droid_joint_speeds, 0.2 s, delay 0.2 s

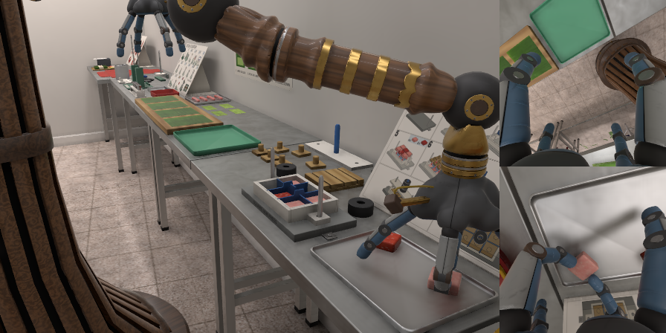R joints 79 28 -30 52 14 -77 -75, 367 -802 23, 0 0 -100, 94 34 0, 37, tips 0 -28 163, 133 0 167, 0 29 162, -134 0 167. L joints 80 53 -111 136 50 -103 148, 425 250 326, 0 0 -100, 0 -100 0, 195, tips 0 110 179, 110 0 179, 0 -110 179, -110 0 179. Torso joints 592. Base. Camera -236 -1057 424, 59 73 -34, 77 -63 -2

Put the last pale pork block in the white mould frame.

[0.31, -0.39, -0.28, 0.94, -0.11, -0.51, -0.20, 0.88, 0.000, 0.000, 0.000, -0.007, 0.000, 0.003, 0.000, 0.000, 0.000, 0.020, 0.000, 0.010, 0.00, 0.00, 0.00, 0.00, 0.00, 0.00, 0.00, 0.00, 0.000, 0.000, 0.000, 0.000, 0.000, 0.000, 0.000, 0.000, 0.000, 0.000, 0.000, 0.000, 0.000, 0.000, 0.000, 0.00]
